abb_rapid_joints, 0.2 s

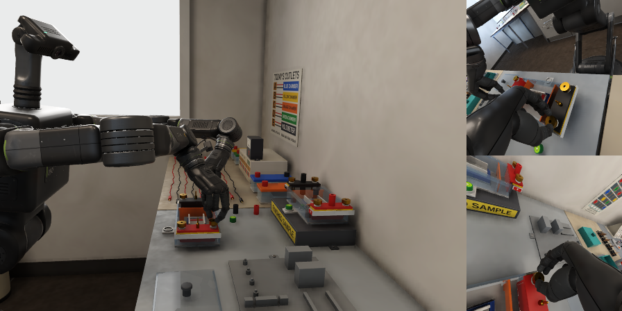R joints 106 25 -101 101 63 -98 116, 534 -114 101, 0 0 -100, 76 -65 0, 13, tips 15 33 124, 23 60 125, 7 64 128, -10 40 66, -21 39 59. L joints 95 25 -86 58 123 -97 -95, 538 131 100, 0 1 -100, 64 77 0, 19, tips 15 -33 124, 24 -61 126, 7 -73 130, -9 -40 66, -21 -40 59. Torso joints 220. Base. Camera 453 -1005 442, 14 97 -19, 99 -14 3
T_ROB_R: MoveAbsJ [105.5,24.7,-100.9,101.1,63.5,-98.0,116.1], vmax, fine, tool0;
T_ROB_R: g_MoveTo 13.4;
T_ROB_R: Set_thumb [15.0,33.2,124.1];
T_ROB_R: Set_index [23.3,59.8,125.0];
T_ROB_R: Set_middle [7.0,63.6,127.6];
T_ROB_R: Set_ring [-9.6,39.9,65.7];
T_ROB_R: Set_little [-21.1,39.2,59.4];
T_ROB_L: MoveAbsJ [94.6,25.3,-85.5,57.7,123.1,-96.6,-94.7], vmax, fine, tool0;
T_ROB_L: g_MoveTo 18.6;
T_ROB_L: Set_thumb [15.3,-33.1,124.2];
T_ROB_L: Set_index [24.1,-60.7,125.5];
T_ROB_L: Set_middle [6.9,-72.7,129.6];
T_ROB_L: Set_ring [-9.5,-40.3,66.4];
T_ROB_L: Set_little [-21.3,-39.5,59.3];
Set_torso [220.3];
Set_base [0.0,0.0,0.0];

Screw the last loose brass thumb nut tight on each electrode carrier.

T_ROB_R: MoveAbsJ [106.2,34.8,-101.3,109.4,58.2,-79.4,89.5], vmax, fine, tool0;
T_ROB_R: g_MoveTo 13.2;
T_ROB_R: Set_thumb [14.6,33.1,124.6];
T_ROB_R: Set_index [23.6,60.1,125.9];
T_ROB_R: Set_middle [7.0,61.6,125.6];
T_ROB_R: Set_ring [-9.7,39.8,65.7];
T_ROB_R: Set_little [-20.5,38.7,59.5];
T_ROB_L: MoveAbsJ [94.9,37.1,-86.4,75.7,120.7,-74.6,-64.5], vmax, fine, tool0;
T_ROB_L: g_MoveTo 14.0;
T_ROB_L: Set_thumb [15.2,-33.1,124.2];
T_ROB_L: Set_index [24.1,-60.6,125.5];
T_ROB_L: Set_middle [5.9,-61.7,125.6];
T_ROB_L: Set_ring [-9.5,-40.4,66.5];
T_ROB_L: Set_little [-21.1,-39.5,59.4];
Set_torso [218.9];
